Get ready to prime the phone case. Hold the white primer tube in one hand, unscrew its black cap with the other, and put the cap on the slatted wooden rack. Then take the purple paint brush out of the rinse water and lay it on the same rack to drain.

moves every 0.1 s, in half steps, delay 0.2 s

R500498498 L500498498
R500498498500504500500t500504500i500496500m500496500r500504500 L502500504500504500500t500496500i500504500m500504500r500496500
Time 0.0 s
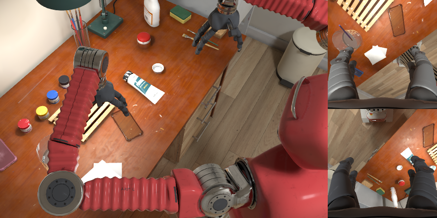C556 R552698442500600500402500479126t518426647i518574647m482574647r482426647e628655414 L459720386500600500598500521126t518574647i518426647m482426647r482574647e448685308

R500498498500512502500t500507500i500493500m500493500r500507500 L505502512500512500500t500493500i500508500m500508500r500492500
R498500498498524504500t500510500i500490500m500490500r500510500 L511508527500526500500t500490500i500510500m500510500r500490500
R498502498497538508500t500510500i500490500m500490500r500510500 L518514543500540500500t500490500i500510500m500510500r500490500e501482536
R494506499495554511500t500509500i500490500m500490500r500510500 L524524560500558502500t500491500i500510500m500510500r500490500e503478552
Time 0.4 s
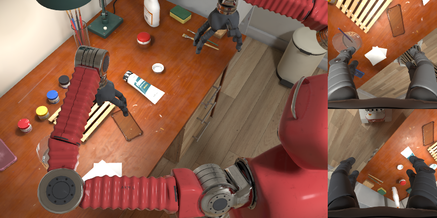C556 R551699442498600499400498491114t518435647i518565647m482565647r482435647e628655414 L460721390500600500600500508114t518565647i518435647m482435647r482565647e448683310

R494506499493568513500t500507500i500489500m500489500r500511500 L529532576502572502500t500493500i500511500m500511500r500489500
R492506497491576515500t500505500i500489500m500489500r500511500e525494506 L534536587502582500500t500495500i500511500m500511500r500489500
R492508497489584515500t500505500i500489500m500489500r500511500e529496505 L537540595502588500500t500495500i500504500m500504500r500496500
R492508499485586515500t500506500i500489500m500489500r500511500e526492504 L537542597502590502500t500494500i500504500m500504500r500496500
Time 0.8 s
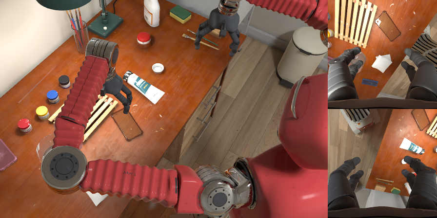C556 R550700442489599498406491532094t518443647i518554647m482554647r482446647e632654415 L465727403499600500594501465095t518557647i518446647m482446647r482554647e449677324

R492510497481586516500t500507500i500489500m500489500r500511500e528492503 L537544599502592502500t500499500i500501500m500501500r500499500
R492508497479584514500t500508500i500491500m500491500r500509500 L537544597502592502500t500493500i500518499m500518499r500482499
R492508497477582514500t500509500i500496500m500496500r500504500 L537544595502590502500t500502500i500501500m500501500r500499500
R492508499475582512500t500509500i500497500m500497500r500503500 L535544595502590502500t500498500i500499500m500499500r500501500
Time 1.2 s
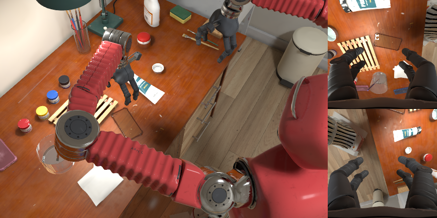C556 R548703441477597496442490581074t518451647i518541647m482541647r482459647e638653416 L473737424499600500554501416085t518552647i518452647m482452647r482548647e455673344

R492510497473582513500t500498500e524494500 L535546595500590502500t500499500e545510594
R492508497471580513500t500508499i500482497m500482497r500518497e522490498 L535546593500588502500
R492508497471578513500t500502500i500499500m500499500r500501500e520490498 L535546593500588502500
R494506499473568511500t500504500i500502500m500502500r500498500 L530540582502576502500
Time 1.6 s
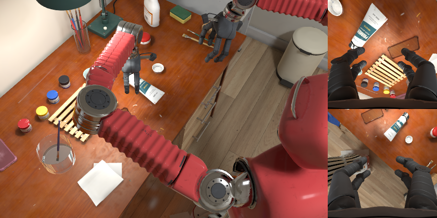C556 R545706441465593494503507600057t518459647i518532646m482532646r482468646e642652416 L481748446498600500486500401082t518549647i518451647m482451647r482549647e465676364

R494506497475558508500t500501500 L526534570502566502500
R496502496480542506500 L519524549502548502500
R498500496486526505500 L513514533502534502500
R500498498494514503500 L505506516502518502500
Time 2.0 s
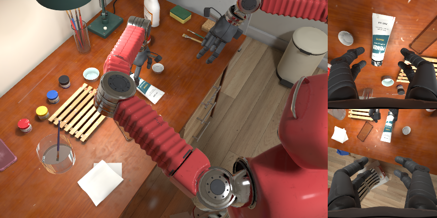C556 R544707441458591494536522591060t518461647i518537647m482537647r482463647e646651416 L486755458498600501449500414082t518549647i518451647m482451647r482549647e474682377

L503500506
R500498498
hold
hold
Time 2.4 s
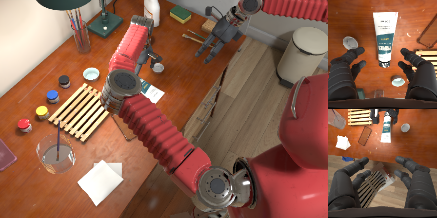C556 R544707441457590494541525588060t518462647i518538647m482538647r482462647e646651416 L486756460497600502442500418082t518549647i518451647m482451647r482549647e476683379

hold
hold
R502494496 L500494498
L500492498
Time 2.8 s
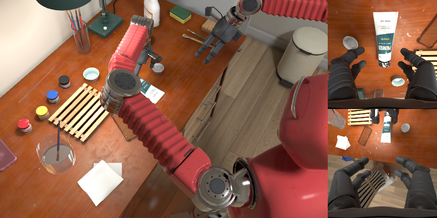C556 R543707441457590494541525588060t518462647i518538647m482538647r482462647e646651416 L486756460497600502442500418082t518549647i518451647m482451647r482549647e476683379

hold
hold
L502498498
L502500498t500498500i500501500m500501500r500499500
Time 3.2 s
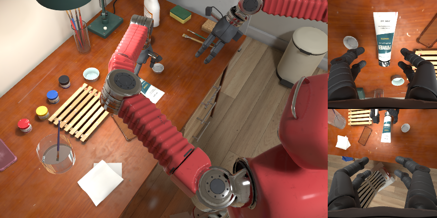C556 R544707441457590494541525588060t518462647i518538647m482538647r482462647e646651416 L486756460497600502442500418082t518549647i518451647m482451647r482549647e476683379

L500506496t500499500i500500499m500500499r500500499
L495518494t500493500i500509500m500509500r500491500
L493536493500498500500t500499500i500501500m500501500r500499500
L493552491i500503500m500503500r500497500e496520500
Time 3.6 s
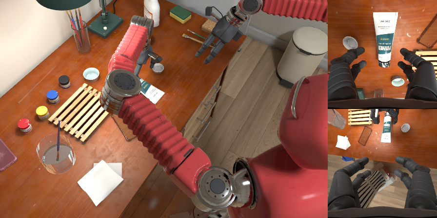C556 R544707441457590494541525588060t518462647i518538647m482538647r482462647e646651416 L486758460497600502442500418078t518547647i518453646m482453646r482547646e475684379

L493558493t500492499i500513499m500513499r500487499
L496556496t500501500i500501500m500501500r500499500
L498548498500500498500t500499500i500502500m500502500r500498500
L500538500t500499500i500499500m500499500r500502500
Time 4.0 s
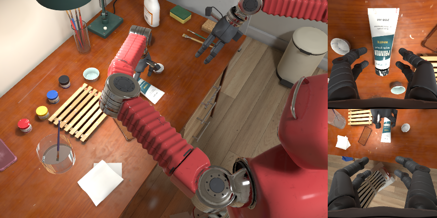C556 R544707441457590494541525588060t518462647i518538647m482538647r482462647e646651416 L485769459497600502443500418064t518541647i518462646m482462646r482538646e475689379

L500524500t500497500i500499500m500499500r500501500
L500512500
L500502498i500499500m500499500
hold
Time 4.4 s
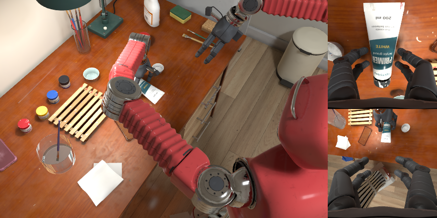C556 R544707441457590494541525588060t518462647i518538647m482538647r482462647e646651416 L484776459498600501443500418066t518541647i518459646m482459646r482541647e476693380

hold
Lt500498500i500502500m500502500r500498500
Lt500495500i500505500m500505500r500495500
hold
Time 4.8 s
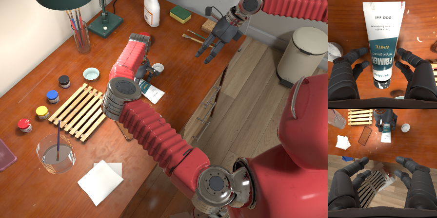C556 R544707441457590494541525588060t518462647i518538647m482538647r482462647e646651416 L484776459498600502443500418066t518541647i518459646m482459646r482541647e475693380

Lt500495500i500505500m500505500r500495500
Lt500495500i500505500m500505500r500495500
Lt500495500i500505500m500505500r500495500
Lt500500499i500500501m500505500r500495500
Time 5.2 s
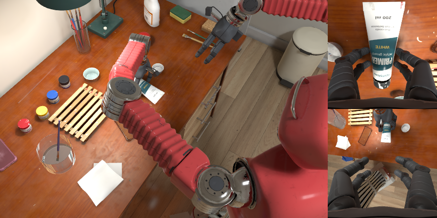C556 R544707441457590494541525588060t518462647i518538647m482538647r482462647e646651416 L484776459498600502443500418056t518536647i518464647m482465647r482535647e475693380

Li500499500m500505500r500495500
Lm500501500r500495500
Lt500494500i500508499m500506499r500494499
Lt500485497i500520495m500518495r500482495
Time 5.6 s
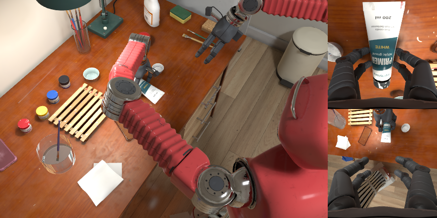C556 R544707441457590494541525588060t518462647i518538647m482538647r482462647e646651416 L484776459498600502443500418057t518536646i518463647m482467647r482532647e475693380

Lt500478495i500531491m500530490r500471490
Lt500478494i500532490m500531489r500469489
Li500531491m500530490
hold
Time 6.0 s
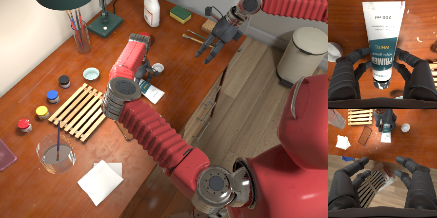C556 R544707441457590494541525588060t518462647i518538647m482538647r482462647e646651416 L484776459498600501443500418052t518533646i518466646m482469646r482530646e475693380

Lr500471490
hold
R500496496498502500500
R499498494496506502500 L502488498
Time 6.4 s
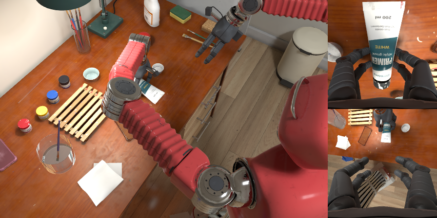C556 R544707441457590494541525588060t518462647i518538647m482538647r482462647e646651416 L484776459498600501443500418052t518533646i518466646m482469646r482530646e475693380

R497498492494512503500 L502478498
R495500488488522505500e504490496 L503460494502506500500
R491500485483530508500 L507444487506516499500
R486500481477538510500 L510432479512530497500e466460461
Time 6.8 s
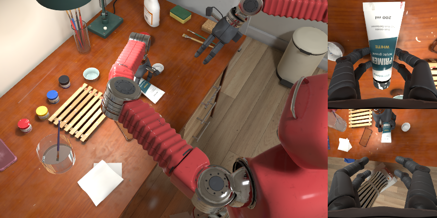C556 R543707440454589494548530582060t518462647i518538647m482538647r482462647e647650416 L485773459498600502442500419052t518533646i518466646m482469646r482530646e475691379

R486504477473544513500 L517426470516544497500e457460448
R486502477471546513500 L521426464520556496500e450468434
R486502477469546511500e517510507 L524430458524564496500e449478428
R486502477467544511500e515514509 L524436458524564498500
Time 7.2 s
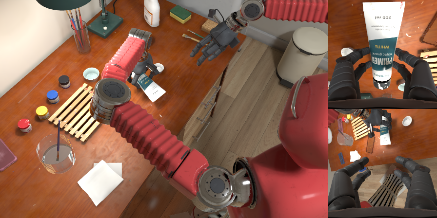C556 R540708436446584493566548559060t518462647i518538647m482538647r482462647e649648415 L488759454502599512421509439052t518533646i518466646m482469646r482530646e466684369

R486504479465542511500e512504503 L524440460526564502500
R486504477465540511500 L526446457526564504500
R486502477465540511500 L524446456529564505500
R486502477463540511500 L524450456531562509500
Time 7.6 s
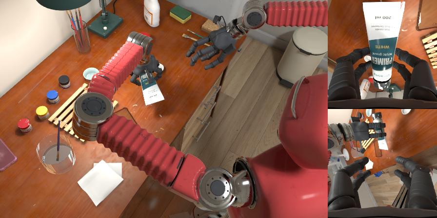C556 R536709432437577491574563523060t518462647i518538647m482538647r482462647e651650416 L493748446511596528403516483051t518533646i518466646m482469646r482530646e457682354

R486504479463538511500 L524454458531560511500
R486504479465536509500 L526458457533560513500e476510430
R488502481469530509500 L524464458534558515500e480510434
R491500485474522506500 L526468457536556517500e482516433
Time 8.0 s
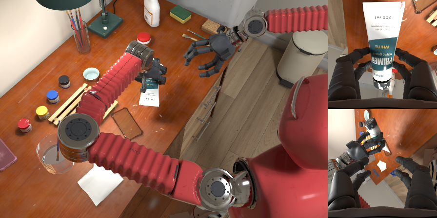C556 R533710428429570490570570486060t518462647i518538647m482538647r482462647e652649415 L498739438519589542404507528051t518533646i518466646m482470646r482530646e451684339

R495500490482516506500 L524470458536554521500e484520433
L524474458536554523500e488520437
R500498496498502500500 L524478458538552525500e490522437
L523484462536546523500e493524442
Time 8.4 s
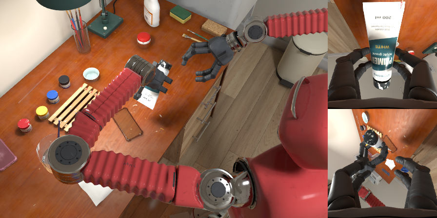C556 R531711426425566490565569468060t518462647i518538647m482538647r482462647e652648415 L504733430526579555423482562051t518533646i518466646m482469646r482530646e448687326

L519488468530538519500e495520450
L514490477521526514500
L510492483515516511500
L507494489509508505500
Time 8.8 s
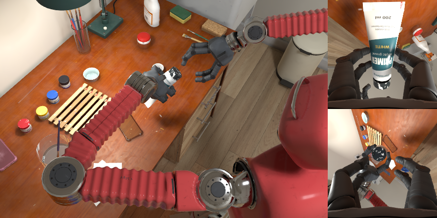C556 R531711426425566490565569468060t518462647i518538647m482538647r482462647e652648415 L507731424531570564446458573051t518533646i518466646m482469646r482530646e447691316

L502496496502504502500
hold
hold
R494502497502498502500t500502500i500498500m500498500r500502500
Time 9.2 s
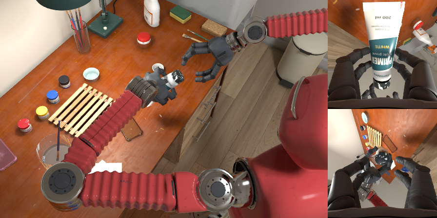C556 R531711426425566490565569468060t518462647i518538647m482538647r482462647e652648415 L508731423533569565450454574051t518533646i518466646m482469646r482530646e447692314

R484510495506496501500t500505500i500495500m500495500r500505500
R471520495508492501500t500505500
R465526493510490501500t500505500i500495500m500495500r500505500
R465528493508494501500t500504499i500494499m500494499r500506499
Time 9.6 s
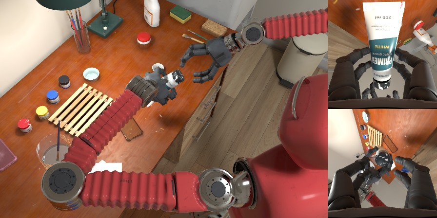C556 R527714425425566490566571474052t518466647i518534647m482534647r482466647e649650416 L508731423532569565450454574051t518533646i518466646m482469646r482530646e447692314

R471522495506496501500t500511497i500484496m500484496r500516496
R482512496t500502500i500498500m500498500r500502500
R490506497t500498501i500503501m500503501r500497501
R496500498i500507502m500508502r500492502
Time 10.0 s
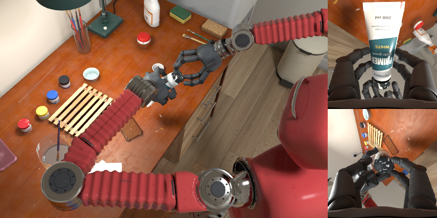C556 R522718425425566490566572478035t518474645i518525645m482524645r482476645e643653417 L508731423532569565450454574051t518533646i518466646m482470646r482530646e447692314

Rr500496501
R500498498m500501500
Rt500504500i500496500m500496500r500504500
Rt500505500i500495500m500495500r500505500
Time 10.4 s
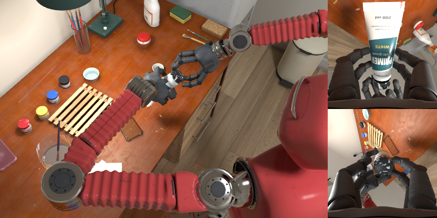C556 R521719425425566490566572478046t518469647i518531647m482531647r482469647e642654417 L508731423533569565450454574051t518533646i518466646m482469646r482530646e447692314

Rt500505500i500495500m500495500r500505500
Rt500505500i500495500m500495500r500505500
Rt500505500i500495500m500495500r500505500
Rt500505500i500495500m500495500r500505500 Lt500478493
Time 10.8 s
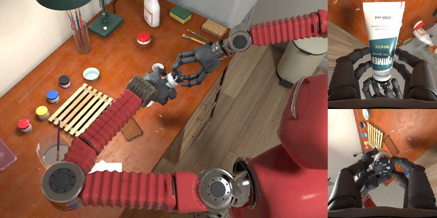C556 R521719425425566490566572478036t518475647i518526647m482526647r482474647e642654417 L508731423533569565450454574051t518533646i518466646m482469646r482530646e447692314

Rt500501500i500500499m500499500r500505500
Ri500501500r500505500
Rt500506498i500491497m500492497r500507497
Rt500514495i500478493m500479493r500518493
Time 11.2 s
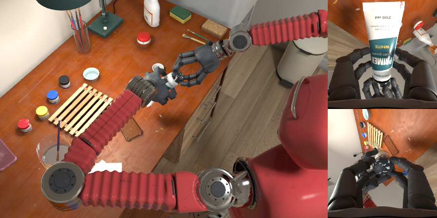C556 R521719425425566490566572478033t518477647i518526647m482525647r482478647e642654417 L508731423533569565450454574051t518533646i518466646m482469646r482529646e447692314

Rt500517493i500473490m500474490r500522490
Rt500516494m500476491
R502496498508494501500i500476491
R502496498522482504500
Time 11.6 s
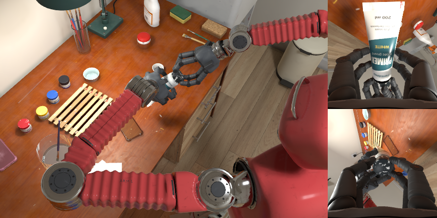C556 R521719425425566490566572478028t519479646i518523646m482521646r482480646e642654417 L508731423533569565450454574051t518533646i518466646m482469646r482530646e447692314

R502496498539466506500t499516494i500474490m500476491r500523491
R502496498553452507500t499518493i500471488m500474489r500526489
R500496500549456506500t499521492i500468486m500471487r500529487
R500494498528476503500t499519493i500471488m500473489r500527488e500508504
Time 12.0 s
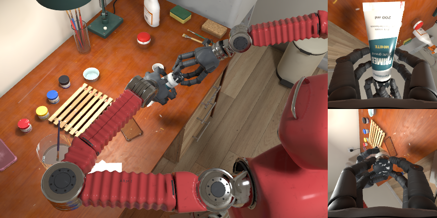C556 R521719425425566490565575510028t519479646i518523646m482521646r482480646e643657419 L508731423532569565450454573051t518533646i518465646m482469646r482529646e447692314

R500494498t499515494i500476491m500478491r500521491
hold
hold
hold
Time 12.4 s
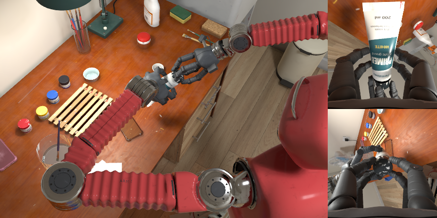C556 R521719425426566490562574526027t519480646i518523646m482521646r482480646e644658419 L508731423532569565450454573051t519533646i518466646m482469646r482529646e447692314

hold
hold
hold
R500494500533472505500t499512496i500481494m500483494r500517494 L500496498498504500500t500483496i500525494m500523494r500478495
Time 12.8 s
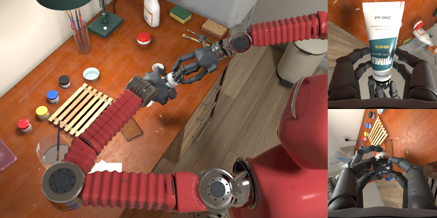C556 R521719425426566490562574526028t519479646i518523646m482521646r482480646e644658419 L508731423533569565450454574051t519533646i518466646m482469646r482529646e447692314

R500494498565442510500t499509497i500485496m500486496r500513496e511526513 L500496498494506501500t500486497i500520496m500519496r500483497
R502494500581428513500t499508497i500486496m500488496r500511496 L500496498490508499500t500488497i500517497m500515497r500486497
R502496500581428513500t500508498i500487496 L500498500490508499500t500490498i500514498m500513498r500488498
R502496498581428513500r500511497 L500498500490510499500t500491498i500513498m500511498r500489498
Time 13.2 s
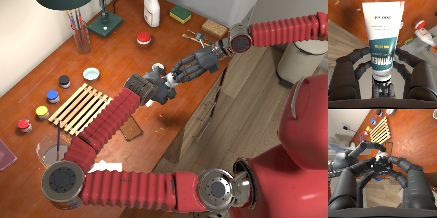C556 R521719425426566490544560567029t519479646i518523647m482522646r482480646e645662422 L508731423535571561452458577052t519533646i518465646m482469646r482530646e447691316

R500496498581428513500t500507498m500489497r500510497e511540515 L500498498490510501500t500492498i500512498m500510498r500491498
R500494498581428513500i501488496m500490497r500509497 L500496498492508501500i500511498m500509498
R502494498581428513500i501489497m501491498 L500496498492508501500t500493499i500510498r500492499
R502496500581430513500t499506498i501490497m501492498r501508498e503534510 L502498500490508499500m500508499r500492499
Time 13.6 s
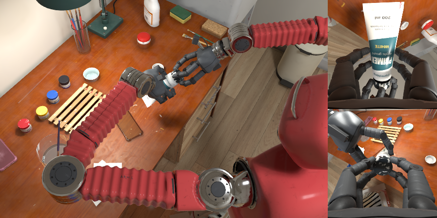C556 R521719425425566490496510599029t519479647i518523647m482522646r482479646e647671425 L508731423539575554457463582053t519534646i518465647m482469647r482531646e447690318

R502496500583428512500 L502498500490508499500t500494499r500493499
R500494498583428512500m501492498r501508498e503524506 L500496498490508499500i500509499m500507499
R500492496581428513500i501491497m501492498 L500494498492510499500
R502494498581428513500t500506498i501491497m501492498r501507498 L500496500492510499500i500508499
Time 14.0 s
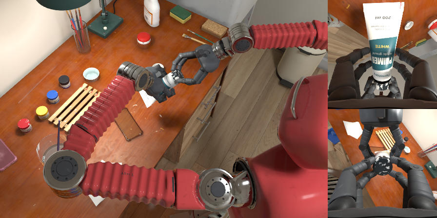C556 R522719425425566490451455575029t518478647i518523647m482522646r482479646e648677427 L508731423543578546461470587053t519534646i518465647m482469647r482531647e447689322

R502498500581428513500e503530506 L500498500490508501500
R502496498581428513500i501491497r501507498 L500498500490508501500
R502494498581428513500i501491497m501493498r501507498 L502496498492508499500
R502494498581428513500i501491497m501493498r501507498e498516502 L500496498492508499500
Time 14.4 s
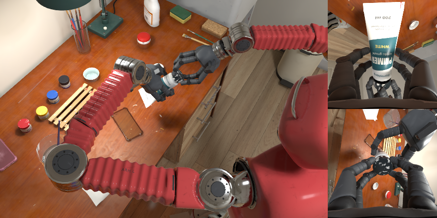C556 R522719425425566490434426507029t519478647i518523647m482522647r482479646e648683428 L508731423546580538467476591053t519534646i518465647m482469647r482531647e448688326

R500494498583428512500i501491497m501493498r501507498 L500496500490508499500
R500494498583428512500 L500496500490508499500
R502498496581428513500 L500498498490508499500
R502496498583428512500e500516502 L500496500492508499500
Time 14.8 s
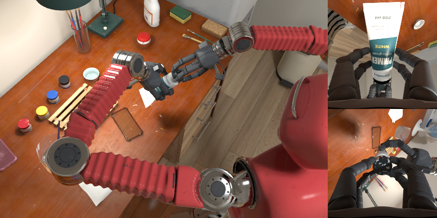C556 R522718425425566490454439436029t519478646i518523647m482522647r482479646e647686428 L508731423549582530472483594053t519534646i518465647m482469647r482531647e448686329

R502496498581428513500 L502496500492508499500
R502494498581428513500 L502496500492508499500
R502496498583426512500e498508500 L500496500490508499500e508488519
R502496498583428512500 L500496498490510499500
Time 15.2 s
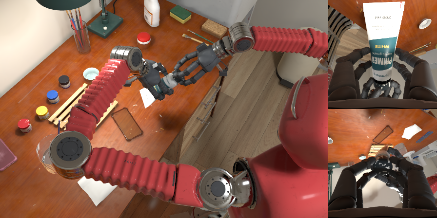C556 R522718425425566490502486401029t519478646i518523646m482522647r482479646e647690428 L508731423551583522477489597053t519534646i518465647m482469647r482531647e449686333

R502494498583428512500 L500494498490508499500
R502496498581428511500 L500496498490508499500
R502496500577432511500 L500496500492508499500
R506494499553456507500e508502501
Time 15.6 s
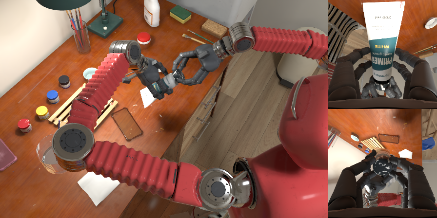C556 R522718425425566489548542423029t519478646i518523646m482522647r482479646e647692428 L508730423553584512483496598053t519534646i518465647m482469647r482531647e451684338

R510490499522482504500 L502496498498502500500
hold
hold
hold
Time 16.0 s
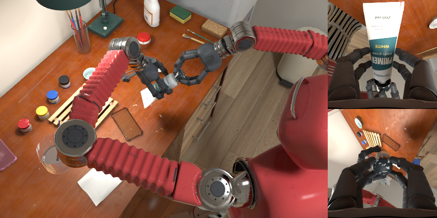C556 R523717425425566490559559445029t519478646i518523646m482522647r482479646e648692429 L508731423553584509485499599053t519534646i518465647m482469647r482531647e451684339

hold
Ri501492498m501492497r501507498 L500494498
Ri501492498m501492497r501507498
R502498498i501492498m501493498r501507498
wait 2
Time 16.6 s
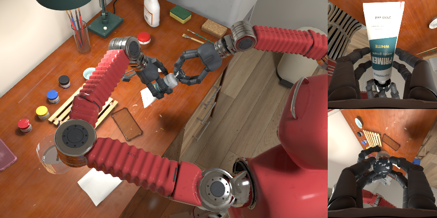C556 R523717425425566490559559445029t519478646i518523646m482522646r482479646e648692429 L508731423553584509485499599053t519534646i518465647m482469647r482531647e451684339

hold
R506492497
R512488499i501492498m501493498r501507498
R518482502494504503500i501492498m501493498r501507498 L500496498500498500500
R523484506486510505500i501492498m501493498r501507498 L498496502498494500500
R519494510473522509500i501492498m501493498r501507498 L495498509490484503500
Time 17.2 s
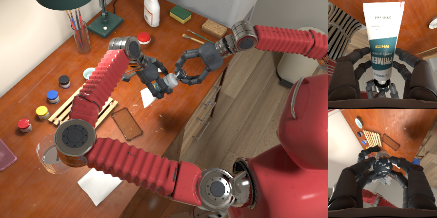C556 R525716425425566490559559445029t519478646i518523646m482522646r482479646e650692429 L508730423553584509485499599053t519534646i518465647m482469647r482531647e451684339

R511508515459534514500t499506498i501492498m501493498r501507498 L489500515482474506500e507482515
R502524518445542517500i501492498m501493498r501507498 L486504523475460508500
R496532520436546520500i501492498m501492498r501507498e528554497 L481506530469446511500
R492538523430544523500i501492498m501492498r501507498e524562496 L479512534467438511500
